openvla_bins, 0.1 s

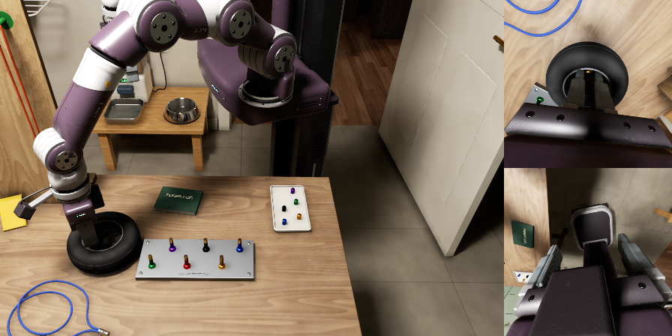R -305 -250 1067, -2 76 65, -36 -61 70, 94. L -335 139 884, -1 76 65, -48 -58 66, 16. Base. Camera 747, 2 -76 -65

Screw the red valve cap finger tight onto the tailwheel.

128 128 128 128 128 128 255 128 128 128 128 128 128 42 128 128 128
